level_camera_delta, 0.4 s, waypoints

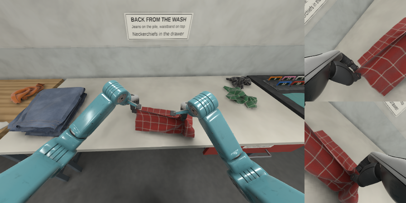R 154 430 340, -1 100 -4, 13 4 99, 0, tips 15 48 122, 17 59 126, 3 55 125. L -95 430 396, -1 100 -4, -22 -4 -97, 0, tips 16 -46 123, 23 -54 126, 3 -45 123. Base. Head 0 42. Camera 1357, 0 67 74, 100 0 0

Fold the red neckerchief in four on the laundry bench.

R509527537494512501500t504521489i503478490m501492496 L508528537493500502501t503477488i497521490m501504497 B500500500 E500501
